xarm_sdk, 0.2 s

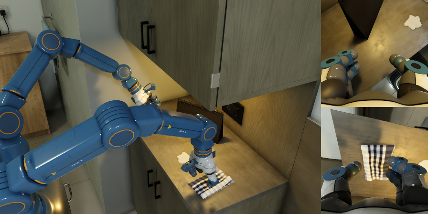R 631 -193 72, 10 2 -99, -12 99 1, 48, tips 0 -36 115, 15 35 117, -15 35 117. L 624 226 116, 50 -35 -80, -56 -83 1, 60, tips 0 42 116, 15 -41 118, -15 -41 118. Camera 147 -874 862, 36 77 -52, 90 -43 -1
right.set_servo_cartesian([630.9, -192.6, 72.3, 179.6, 6.0, -173.3])
right.set_gripper_position(360)
right.move_thumb(0.0, -36.4, 115.4)
right.move_index(15.3, 34.7, 116.9)
right.move_middle(-15.3, 34.7, 116.9)
left.set_servo_cartesian([623.7, 226.1, 116.0, 179.3, -37.3, -33.7])
left.set_gripper_position(447)
left.move_thumb(0.0, 41.8, 116.1)
left.move_index(15.2, -41.1, 117.5)
left.move_middle(-15.2, -41.1, 117.5)

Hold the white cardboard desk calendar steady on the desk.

right.set_servo_cartesian([654.1, -184.5, 58.8, 179.8, 7.4, -171.8])
right.set_gripper_position(272)
right.move_thumb(0.0, -28.4, 113.4)
right.move_index(15.3, 28.7, 115.9)
right.move_middle(-15.3, 28.7, 115.9)
left.set_servo_cartesian([670.9, 232.6, 126.4, 182.5, -45.1, -42.9])
left.set_gripper_position(389)
left.move_thumb(0.0, 35.8, 115.1)
left.move_index(15.2, -36.1, 116.5)
left.move_middle(-15.2, -36.1, 116.5)
